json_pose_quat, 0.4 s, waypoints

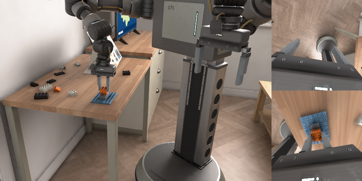R 399 -232 54, 0 0 -100, 58 -82 0, 30. L 459 371 307, 0 0 -100, 0 -100 0, 110. Base. Camera 1037 659 516, -64 -66 -40, -73 69 2
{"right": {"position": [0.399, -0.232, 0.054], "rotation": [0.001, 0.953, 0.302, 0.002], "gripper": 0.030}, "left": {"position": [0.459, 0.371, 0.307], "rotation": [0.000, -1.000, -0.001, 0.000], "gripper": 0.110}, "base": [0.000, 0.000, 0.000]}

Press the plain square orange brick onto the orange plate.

{"right": {"position": [0.399, -0.232, 0.044], "rotation": [0.003, 0.954, 0.301, 0.000], "gripper": 0.000}, "left": {"position": [0.458, 0.372, 0.307]}}
